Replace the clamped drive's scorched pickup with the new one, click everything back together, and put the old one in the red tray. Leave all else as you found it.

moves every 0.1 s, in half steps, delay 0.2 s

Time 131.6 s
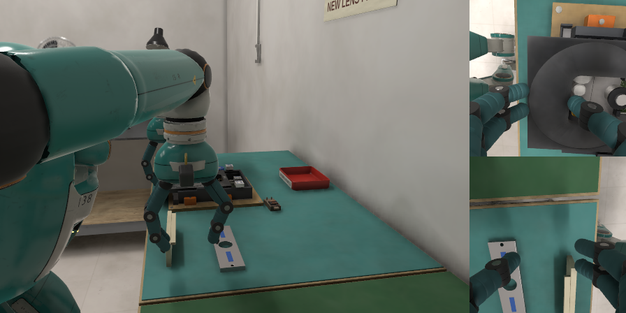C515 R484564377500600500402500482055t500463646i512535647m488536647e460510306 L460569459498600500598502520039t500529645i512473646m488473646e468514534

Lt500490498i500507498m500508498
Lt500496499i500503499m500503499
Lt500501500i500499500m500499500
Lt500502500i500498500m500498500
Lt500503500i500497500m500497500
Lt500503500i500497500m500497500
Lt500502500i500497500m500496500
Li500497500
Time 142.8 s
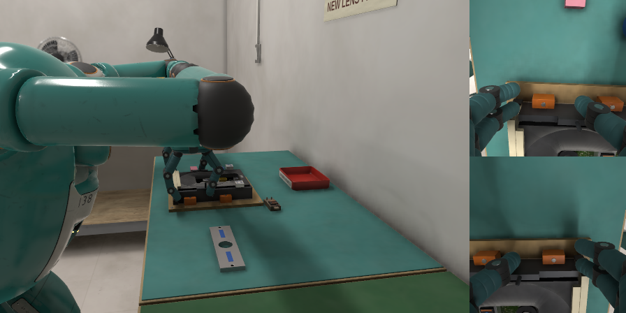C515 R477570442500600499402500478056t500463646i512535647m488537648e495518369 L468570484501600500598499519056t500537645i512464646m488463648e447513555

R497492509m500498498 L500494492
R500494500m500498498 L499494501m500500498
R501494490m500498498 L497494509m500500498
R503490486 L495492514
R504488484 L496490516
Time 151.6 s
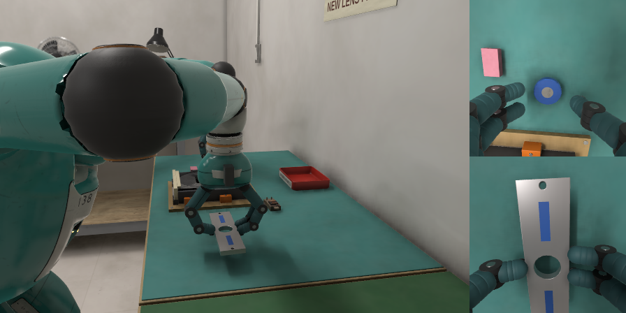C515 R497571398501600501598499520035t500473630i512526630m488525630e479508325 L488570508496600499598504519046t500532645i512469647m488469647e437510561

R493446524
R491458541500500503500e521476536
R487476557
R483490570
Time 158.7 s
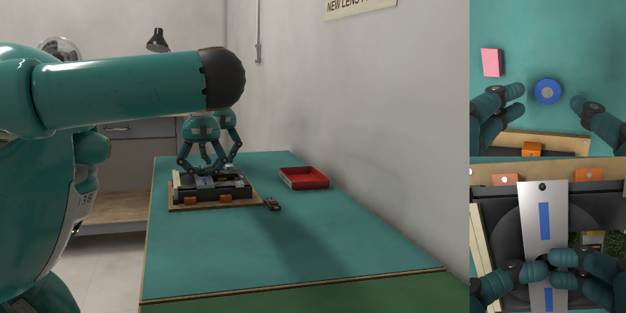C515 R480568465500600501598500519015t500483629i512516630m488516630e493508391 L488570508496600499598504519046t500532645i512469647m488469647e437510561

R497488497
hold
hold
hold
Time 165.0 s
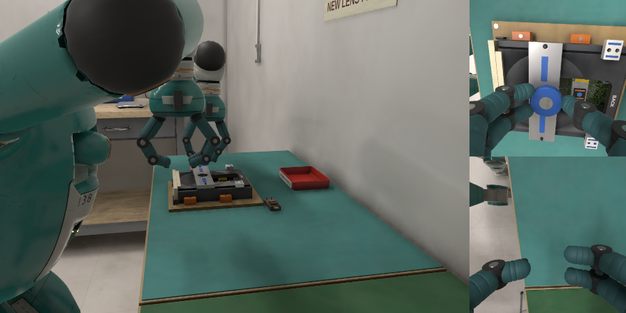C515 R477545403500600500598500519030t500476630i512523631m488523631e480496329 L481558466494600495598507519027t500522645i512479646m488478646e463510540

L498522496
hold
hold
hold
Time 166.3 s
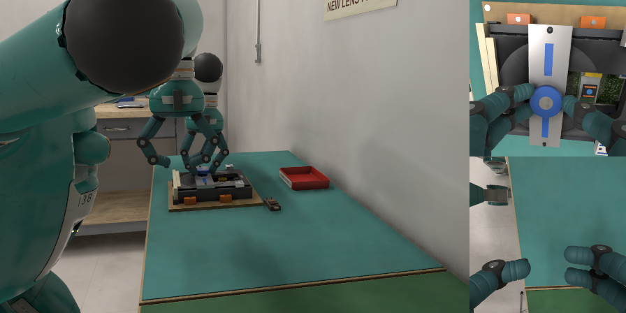C515 R477545403500600500598500519030t500476630i512523631m488523631e480496329 L481565464496600493598506519026t500522644i512479646m488479646e464514540

hold
Lt500495499i500504500m500505499
Lt500498500i500501500m500502500
Lt500501500i500499500m500499500
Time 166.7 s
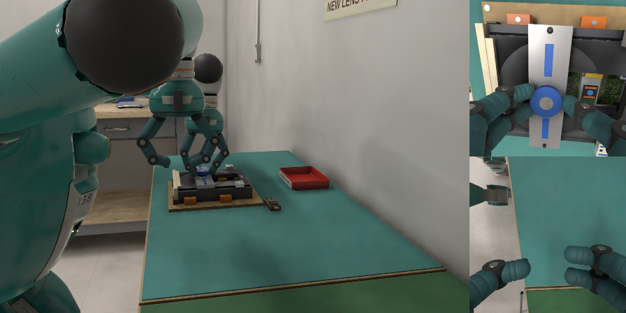C515 R477545403500600500598500519030t500476630i512523631m488523631e480496329 L481565464495600493598506519026t500522645i512479646m488479646e464514540

Lt500502500i500498500m500498500
Lt500503499i500496500m500496499
Lt500503500i500495501m500496500
Lt500502500i500495501
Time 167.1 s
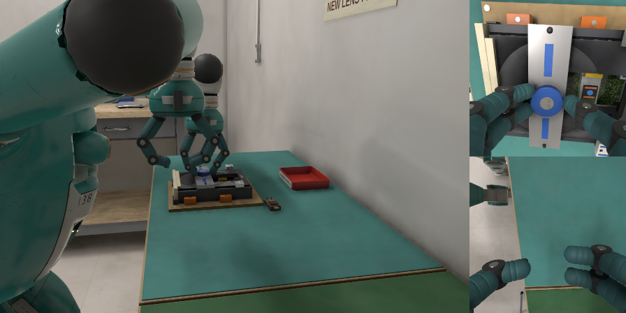C515 R477545403500600500598500519030t500476630i512523631m488523631e480496329 L481565464495600493598506519030t500525645i512479645m488477647e464514540

Li500495501
L500500500i500494501
L500488500t500501500i500497501m500498500
L501476499
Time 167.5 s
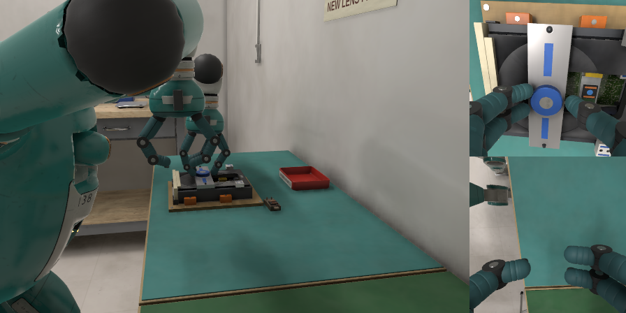C515 R477545403500600500598500519030t500476630i512523631m488523631e480496329 L481565464495600493598506519035t500527645i512475646m488474646e464514540

L501472499t500502500
L501474499500504500500
L504484498499512499500
L510496496499522499500i500499500
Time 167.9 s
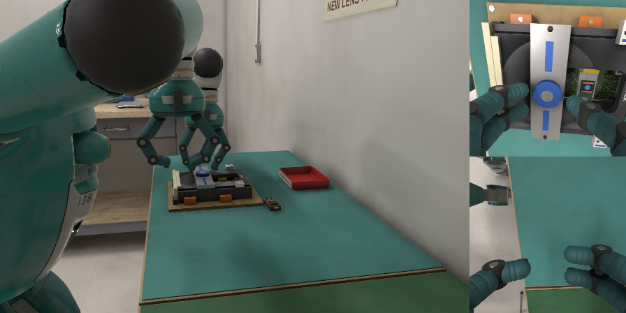C515 R477545403500600500598500519030t500476630i512523631m488523631e480496329 L481560464496600493598506518039t500528645i512473646m488472647e464511539

L520502491500540497500
L528500485500556494500
L531500482498568493500
L534500482498574493500e515502478
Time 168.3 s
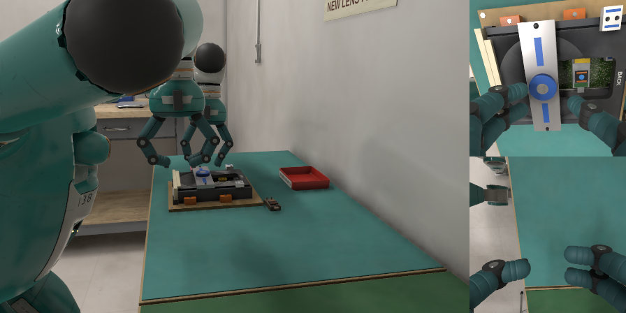C515 R477545403500600500598500519030t500476630i512523631m488523631e480496329 L484559462496600493600504495040t500529645i512472646m488472647e466512536

L535500484500574494500
L534500482500574494500
L534502482500576494500
L534500482500576494500
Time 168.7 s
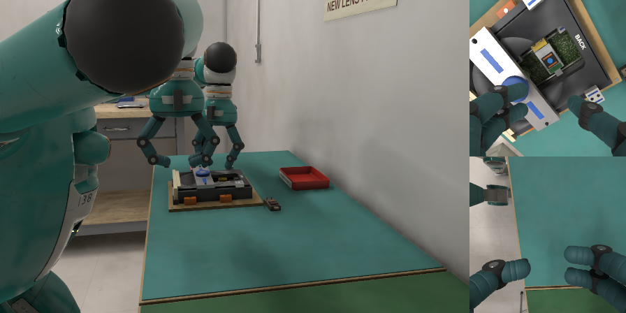C515 R477545403500600500598500519030t500476630i512523631m488523631e480496329 L492559458497600495582499443040t500529645i512472646m488472647e470513530

L534500482500576494500
L534500482500576494500
L534500482500576497500
L536500482501576496500
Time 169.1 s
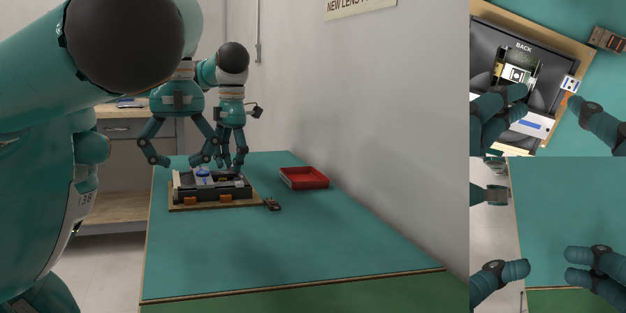C515 R477545403500600500598500519030t500476630i512523631m488523631e480496329 L499559454499600496537497407040t500529645i512472646m488472647e473514524

L534500482501576496500
L534500482501576496500
L535500481501576496500
L535500481501576499500
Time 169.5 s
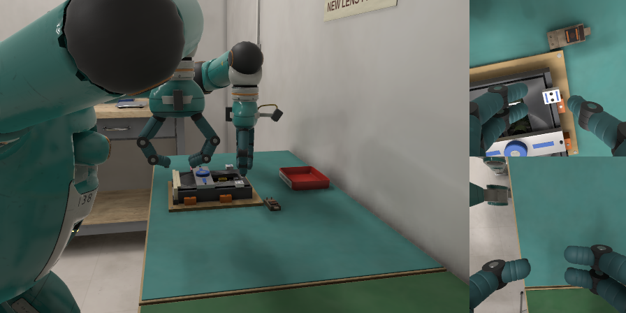C515 R477545403500600500598500519030t500476630i512523631m488523631e480496329 L507559451500600498481498402040t500529645i512472646m488472647e476514518

L534500482501576499500
L532500484501574496500
L532500484503570497500
L529502484503564497500
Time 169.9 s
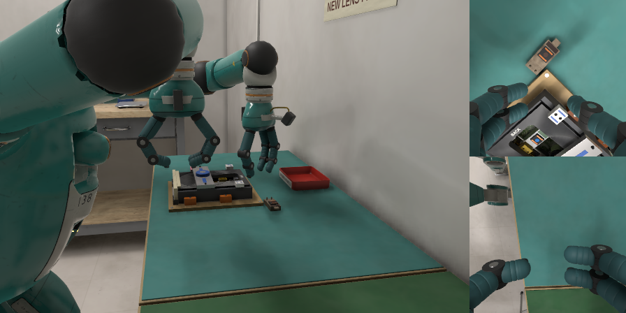C515 R477545403500600500598500519030t500476630i512523631m488523631e480496329 L515559447501600499430500429040t500529645i512472646m488472647e478514511

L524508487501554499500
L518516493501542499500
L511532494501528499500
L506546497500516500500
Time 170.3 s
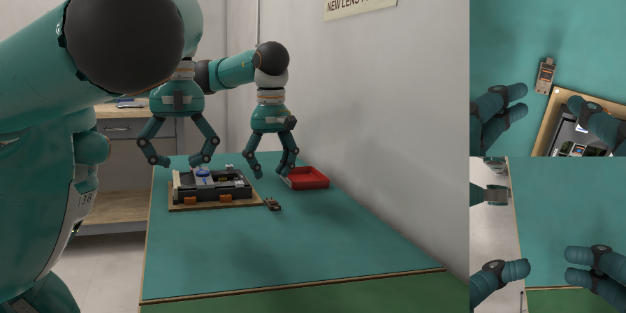C515 R477545403500600500598500519030t500476630i512523631m488523631e480496329 L521560444502600500406502466040t500529645i512472646m488472647e480514506

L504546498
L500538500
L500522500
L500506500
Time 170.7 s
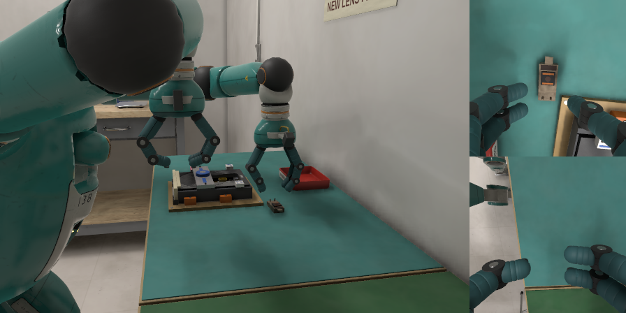C515 R477545403500600500598500519030t500476630i512523631m488523631e480496329 L522569443503600500403503476040t500529645i512472646m488472647e480519505

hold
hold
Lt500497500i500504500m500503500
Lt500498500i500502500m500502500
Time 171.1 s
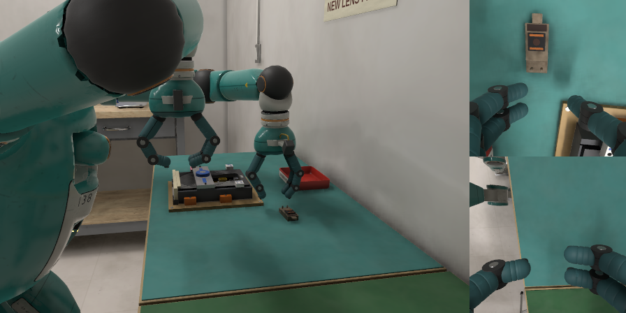C515 R477545403500600500598500519030t500476630i512523631m488523631e480496329 L522571443503600500403503476040t500529645i512472646m488472647e480519505

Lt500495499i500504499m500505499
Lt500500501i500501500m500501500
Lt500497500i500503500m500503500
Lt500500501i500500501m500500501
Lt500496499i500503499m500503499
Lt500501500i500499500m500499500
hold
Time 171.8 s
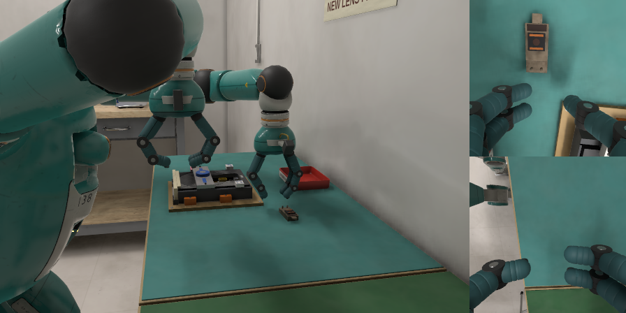C515 R477545403500600500598500519030t500476630i512523631m488523631e480496329 L522571443503600500403503476031t500524645i512476646m488477646e480519505

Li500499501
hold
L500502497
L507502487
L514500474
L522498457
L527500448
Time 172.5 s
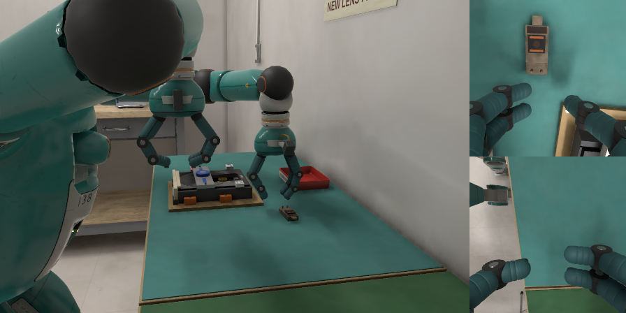C515 R477545403500600500598500519030t500476630i512523631m488523631e480496329 L523571441503600500403503476033t500525645i512476647m488476646e480519502

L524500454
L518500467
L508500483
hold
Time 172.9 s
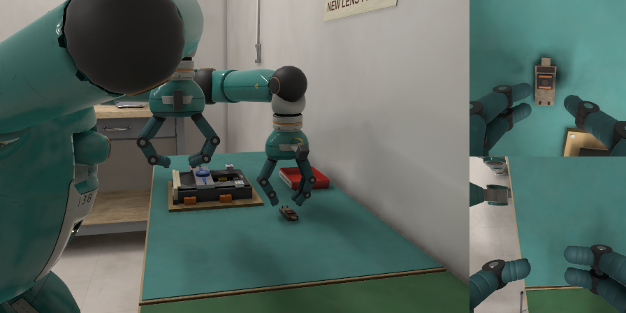C515 R477545403500600500598500519030t500476630i512523631m488523631e480496329 L528571431502600500403502476033t500525645i512476647m488476646e481518489

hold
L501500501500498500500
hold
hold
